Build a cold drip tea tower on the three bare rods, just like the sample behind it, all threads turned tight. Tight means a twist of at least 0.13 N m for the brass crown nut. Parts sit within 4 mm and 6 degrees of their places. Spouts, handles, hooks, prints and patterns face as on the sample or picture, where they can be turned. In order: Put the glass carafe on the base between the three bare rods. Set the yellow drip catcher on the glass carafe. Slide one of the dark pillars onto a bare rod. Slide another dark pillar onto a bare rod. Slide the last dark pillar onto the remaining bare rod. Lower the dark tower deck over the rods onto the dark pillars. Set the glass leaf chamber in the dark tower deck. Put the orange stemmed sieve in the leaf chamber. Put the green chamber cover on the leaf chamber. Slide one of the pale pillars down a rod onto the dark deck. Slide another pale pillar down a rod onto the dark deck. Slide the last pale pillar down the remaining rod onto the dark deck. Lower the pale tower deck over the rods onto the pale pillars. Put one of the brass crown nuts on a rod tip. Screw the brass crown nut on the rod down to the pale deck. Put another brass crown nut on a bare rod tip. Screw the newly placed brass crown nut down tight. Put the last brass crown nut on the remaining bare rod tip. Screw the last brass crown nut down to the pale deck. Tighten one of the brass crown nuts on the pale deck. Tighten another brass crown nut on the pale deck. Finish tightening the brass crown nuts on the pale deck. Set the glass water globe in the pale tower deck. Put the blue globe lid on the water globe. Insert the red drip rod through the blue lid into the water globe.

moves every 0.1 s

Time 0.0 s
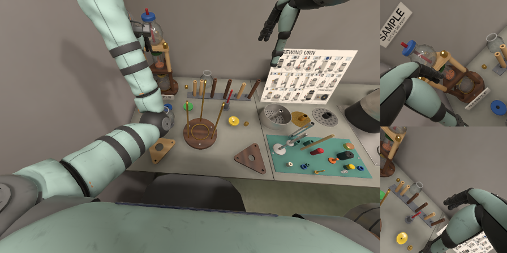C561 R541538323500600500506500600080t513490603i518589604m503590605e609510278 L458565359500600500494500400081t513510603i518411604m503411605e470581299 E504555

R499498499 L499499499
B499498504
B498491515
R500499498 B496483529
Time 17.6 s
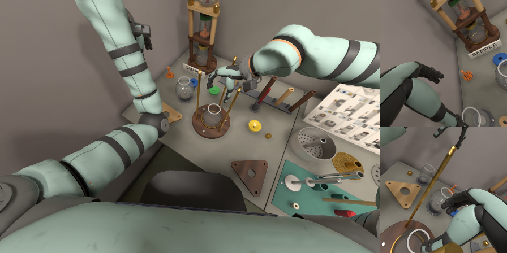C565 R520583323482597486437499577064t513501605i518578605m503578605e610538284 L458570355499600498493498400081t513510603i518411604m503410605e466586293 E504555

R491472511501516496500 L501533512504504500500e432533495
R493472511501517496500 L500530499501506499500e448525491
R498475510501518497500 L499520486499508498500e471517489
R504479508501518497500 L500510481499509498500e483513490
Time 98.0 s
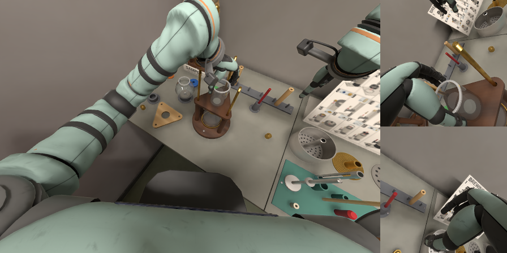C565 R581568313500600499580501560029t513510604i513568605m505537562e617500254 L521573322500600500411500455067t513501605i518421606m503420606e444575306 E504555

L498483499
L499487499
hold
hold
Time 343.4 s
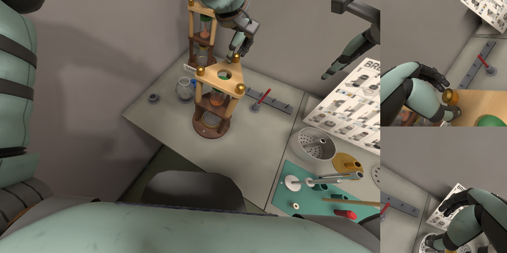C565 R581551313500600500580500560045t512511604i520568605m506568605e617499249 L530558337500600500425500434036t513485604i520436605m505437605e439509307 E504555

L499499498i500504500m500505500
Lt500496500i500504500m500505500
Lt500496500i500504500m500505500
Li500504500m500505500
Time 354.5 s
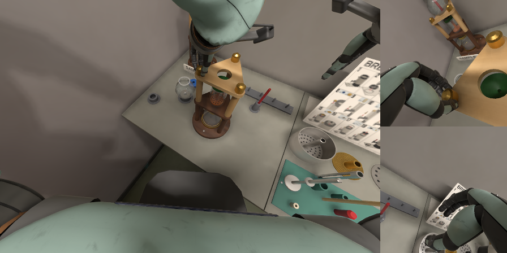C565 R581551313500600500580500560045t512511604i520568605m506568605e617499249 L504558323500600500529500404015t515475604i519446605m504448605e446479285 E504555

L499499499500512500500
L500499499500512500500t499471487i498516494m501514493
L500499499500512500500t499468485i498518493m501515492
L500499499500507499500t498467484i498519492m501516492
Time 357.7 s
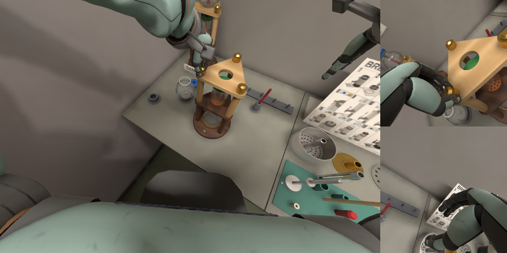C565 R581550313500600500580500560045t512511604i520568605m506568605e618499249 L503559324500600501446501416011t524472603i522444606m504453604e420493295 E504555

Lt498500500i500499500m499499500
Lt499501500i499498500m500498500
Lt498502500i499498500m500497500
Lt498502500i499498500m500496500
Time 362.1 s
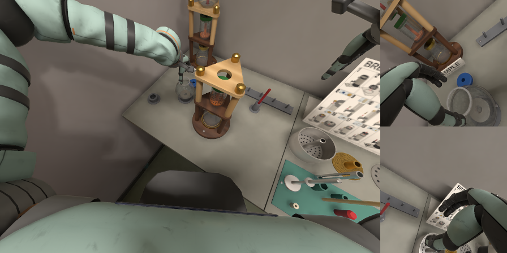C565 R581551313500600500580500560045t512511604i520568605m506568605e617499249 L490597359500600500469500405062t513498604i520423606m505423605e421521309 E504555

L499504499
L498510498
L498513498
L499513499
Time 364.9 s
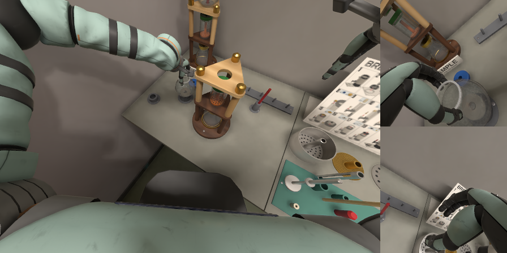C565 R581551313500600500580500560045t512511604i520568605m506568605e617499248 L490599359500600500469500405046t513490604i520431605m505432605e421523310 E504555

L499470499
L499465498
L500459498
L500452498
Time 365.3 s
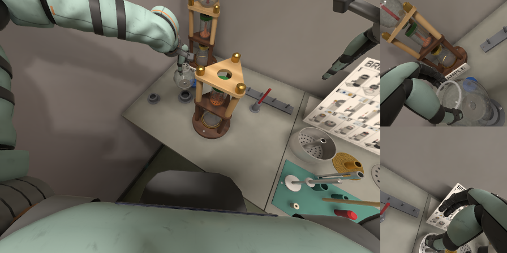C565 R581551313500600500580500560045t512511604i520568605m506568605e618499248 L490586359500600500469500405046t513490604i520432605m505432605e419514307 E504555

L501448497e499474489
L501447496e501473488
L502447495
L504447493
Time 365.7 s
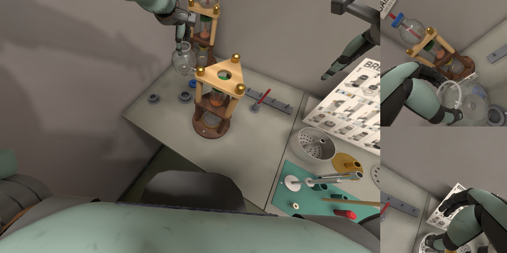C565 R581551313500600500580500560045t512511604i520568605m506568605e617499249 L491562358500600500469500405046t513490604i520432605m505432605e418503301 E504555

L507450488
L512455482
L518460476
L523465472
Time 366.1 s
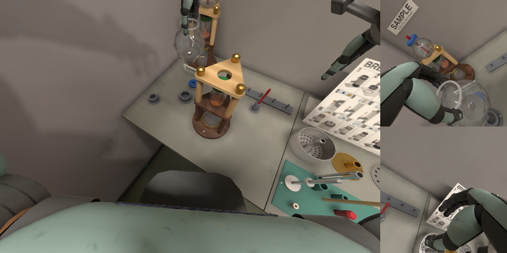C565 R581551313500600500580500560045t512511604i520568605m506568605e618499249 L496545351500600500469500405046t513490604i520432605m505432605e421494296 E504555

L526467470500499500500
L527466470
L527470469500500500500
L528477466
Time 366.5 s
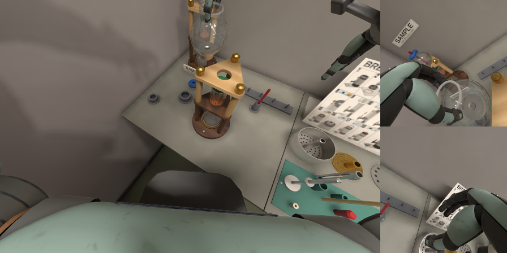C565 R581551313500600500580500560045t512511604i520568605m506568605e617499249 L508532338500600500470500405046t513490604i520432605m505432605e430485291 E504555

L527486464
L524496466e521488488
L518503474e517492491
L510508485
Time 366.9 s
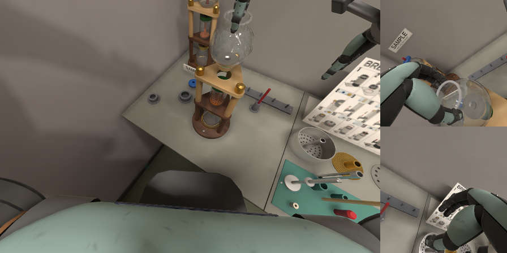C565 R581551313500600500580500560045t512511604i520568605m506568605e617499249 L520530323500600500470500405046t513490604i520432605m505432605e439479285 E504555

L503507493
L499503497
L498499499500501500500
hold
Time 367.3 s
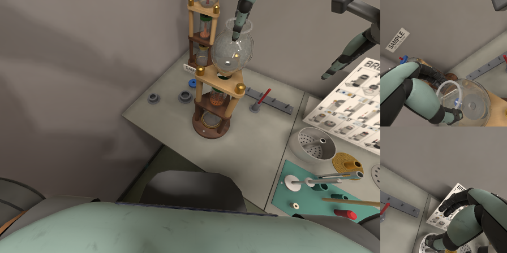C565 R581551313500600500580500560045t512511604i520568605m506568605e617499249 L521532322500600500469500405046t513490604i520432605m505432605e440479285 E504555

hold
L499500498t500482497i500509499m500508499
L498504499499500500500
L498505499
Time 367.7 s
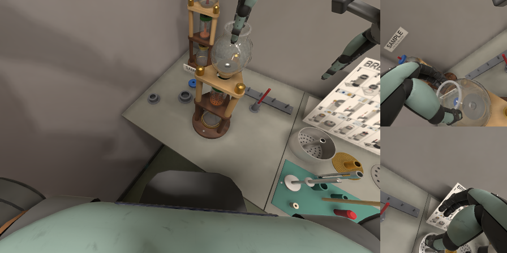C565 R581551313500600500580500560045t512511604i520568605m506568605e617499249 L521534322500600499469499405046t512490604i521432605m506432605e440479286 E504555

L498505499
L499505499
L499505498
L499505498
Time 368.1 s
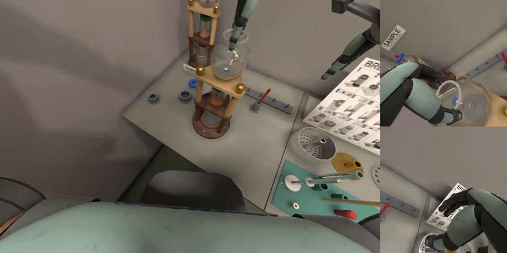C565 R581551313500600500580500560045t512511604i520568605m506568605e617499249 L521538322500600499469499405045t512490604i521432605m506432605e440480287 E504555

L499504499
hold
Lt502483498m499509498
hold
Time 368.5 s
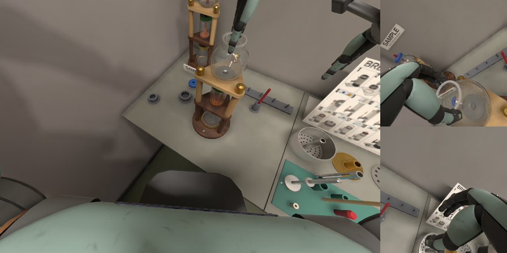C565 R581551313500600500580500560045t512511604i520568605m506568605e617499249 L521539322500600499469499405045t512490604i521432605m505432605e441480287 E504555

hold
hold
hold
L498498498
hold
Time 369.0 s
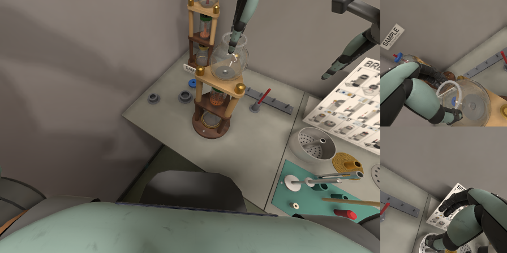C565 R581551313500600500580500560045t512511604i520568605m506568605e617499249 L521539322500600499469499405045t512490604i521432605m505432605e441480287 E504555

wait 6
L498498499t501488499i499506500m500506499
Lt500496500i500502500m500502500
Lt500501500i500499500m500499500
Lt500501500i500499500m500498500
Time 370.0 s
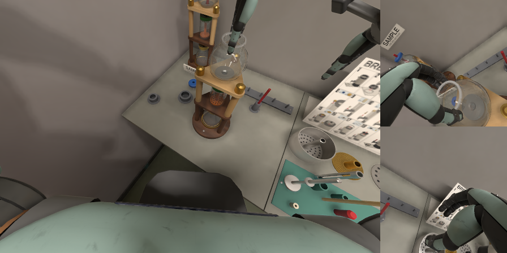C565 R581551313500600500580500560045t512511604i520568605m506568605e617499249 L521539322500600499469499405048t512492605i521431605m505431605e440480287 E504555

Lt500502500i500498500m500498500
Lt500502500i500497500m500498500
Lt500506500i500494500m500494500
L499499499t500506500i500493500m500493500
hold
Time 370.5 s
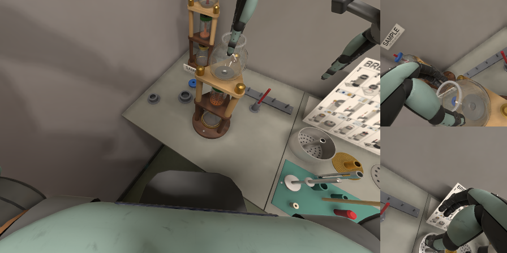C565 R581551313500600500580500560045t512511604i520568605m506568605e617499249 L521539322500600499469499405059t512497605i521425606m505425605e440481287 E504555

Li499498500
L499497498
L499493498
L499488499
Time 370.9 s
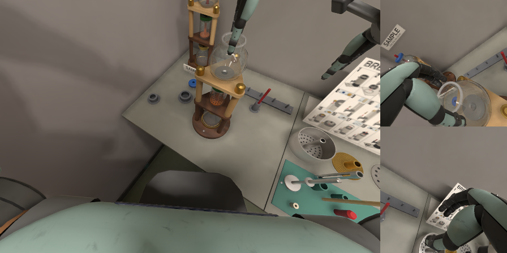C565 R581551313500600500580500560045t512511604i520568605m506568605e617499249 L521537322500600499469499405063t512499605i520423606m505423605e440480287 E504555

L498487499
L498488499
hold
L499497499
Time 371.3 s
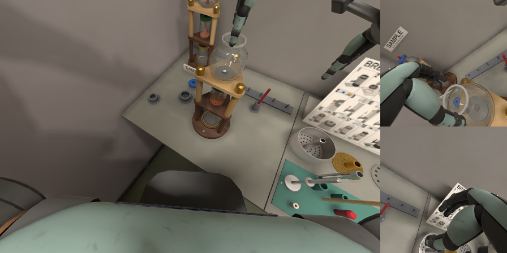C565 R581551313500600500580500560045t512511604i520568605m506568605e617499249 L521534322500600499469499405063t512499605i520423606m505423605e440479286 E504555

hold
hold
L495495505t500502500i500498500m500497500
L490491513
L483493524i500498500
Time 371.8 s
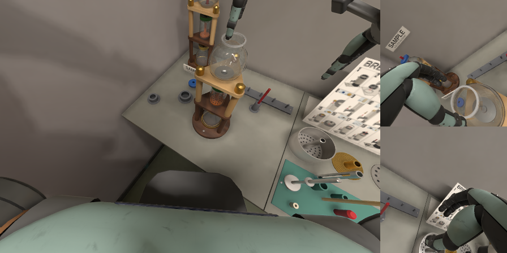C565 R581551313500600500580500560045t512511604i520568605m506568605e617499249 L518532327500600499469499405067t512500605i520421606m505420605e438480287 E504555

L478499534
L476511537500500499500
L477522536
L479530533
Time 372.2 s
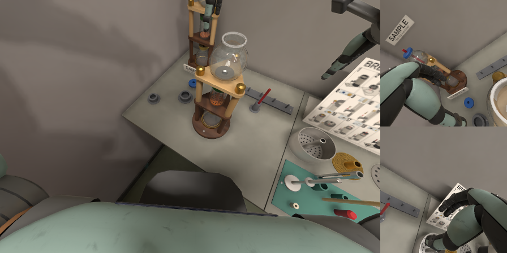C565 R581551313500600500580500560045t512511604i520568605m506568605e617499249 L508539343500600498469499405068t512501605i520421606m505420605e431488294 E504555

L482535530500500500500
L484538528
L486539527500500499500e496524516
L487540526
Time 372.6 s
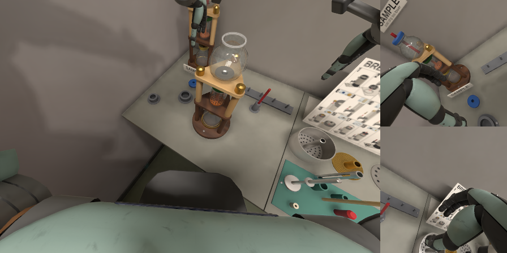C565 R581551313500600500580500560045t512511604i520568605m506568605e617499249 L502557357501600498469498405068t512501605i520421606m505420605e428498301 E504555

L489540525
L491541525
L494542525
L497544523502500500500
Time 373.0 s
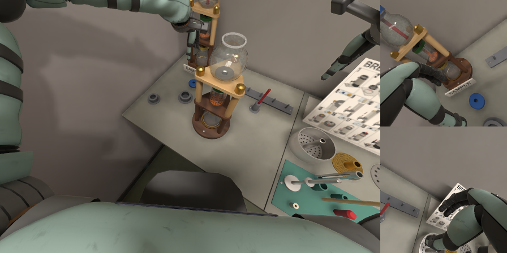C565 R581551313500600500580500560045t512511604i520568605m506568605e617499249 L499576368501600498469498405068t512501605i520421606m505420605e429511308 E504555

L499544520
L501545518e514533511
L502546516e517534510
L503547514e517534507
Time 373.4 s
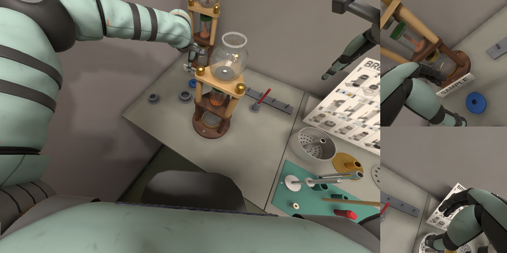C565 R581551313500600500580500560045t512511604i520568605m506568605e617499249 L499595376500600499468499405068t512501605i520421606m505420605e434525313 E504555

L503547512502500500500
L502543510
L502538507
L502528503
